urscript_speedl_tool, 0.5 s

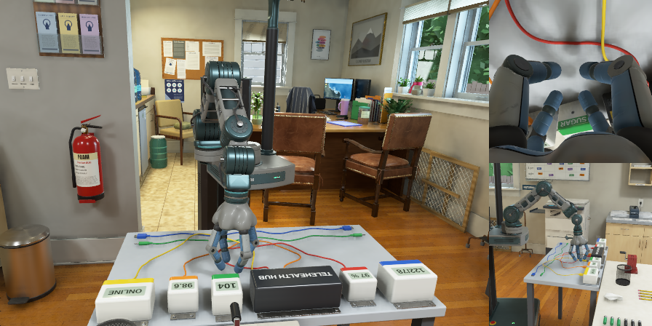R -17 465 762, -3 99 -12, 51 -8 -86, 41, tips 0 -30 157, 30 0 157, 0 30 158, -30 0 158. Base. Camera 509, 1 26 97, 100 -3 0

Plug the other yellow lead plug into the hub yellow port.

speedl(in_tool([0.015, -0.015, -0.005, 0.15, 0.14, 0.00]), a=5)
rq_move(190)
set_thumb([0.000, 0.000, 0.000])
set_index([0.000, 0.000, 0.000])
set_middle([0.000, 0.000, 0.000])
set_ring([0.000, 0.000, 0.000])
set_base([0.000, 0.000, 0.000])
